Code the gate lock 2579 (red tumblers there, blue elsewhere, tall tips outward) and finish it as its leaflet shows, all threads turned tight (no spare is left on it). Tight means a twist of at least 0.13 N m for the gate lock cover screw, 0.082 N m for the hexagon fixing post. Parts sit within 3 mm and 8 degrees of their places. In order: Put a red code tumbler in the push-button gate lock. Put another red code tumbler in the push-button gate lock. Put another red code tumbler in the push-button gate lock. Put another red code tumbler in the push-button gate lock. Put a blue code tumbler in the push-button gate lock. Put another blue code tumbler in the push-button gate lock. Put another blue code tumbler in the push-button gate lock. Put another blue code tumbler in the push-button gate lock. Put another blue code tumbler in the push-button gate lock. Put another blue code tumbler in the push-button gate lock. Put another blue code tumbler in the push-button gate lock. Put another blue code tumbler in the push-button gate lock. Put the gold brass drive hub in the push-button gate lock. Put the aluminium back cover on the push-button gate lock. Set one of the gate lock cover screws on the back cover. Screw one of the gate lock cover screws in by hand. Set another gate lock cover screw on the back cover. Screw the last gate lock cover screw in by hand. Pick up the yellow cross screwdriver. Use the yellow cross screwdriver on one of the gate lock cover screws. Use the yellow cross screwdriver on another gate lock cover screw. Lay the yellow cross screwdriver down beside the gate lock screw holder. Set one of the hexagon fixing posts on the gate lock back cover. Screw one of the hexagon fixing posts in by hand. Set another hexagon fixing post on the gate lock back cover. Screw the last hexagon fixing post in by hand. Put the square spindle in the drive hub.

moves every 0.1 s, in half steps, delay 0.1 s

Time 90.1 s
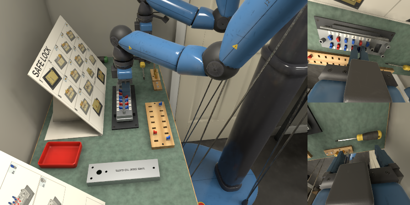C542 R492619475500600500486500599094e567575453 L476633408500600500486500599011e544569367

L500474500
L507454499500500500509
L540470494
L575500487
L593516483
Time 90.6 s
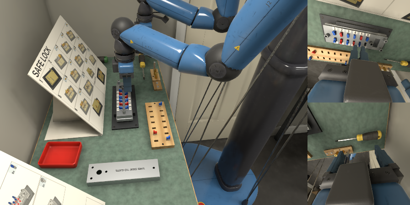C542 R491620475500600500486500599094e567575454 L481627408500600500486500599011e551572363

L598520482
L589520482
L576518486
L561514490
L544512493
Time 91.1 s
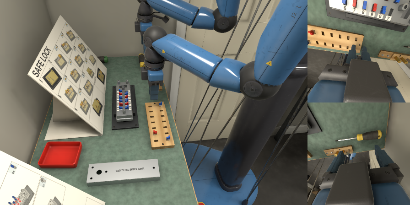C542 R492619475500600500486500599094e567575454 L506632403500600500486500599020e569575352

L527508496
L516504499
L507500499
hold
hold
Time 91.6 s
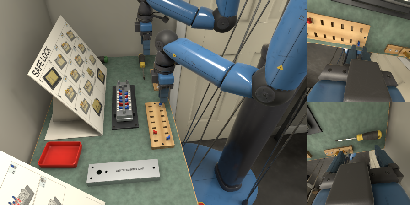C542 R492619475500600500486500599094e567575454 L511633403500600500486500599020e572576350

hold
hold
L500500500
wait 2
L500512500
L501526499
L501526499
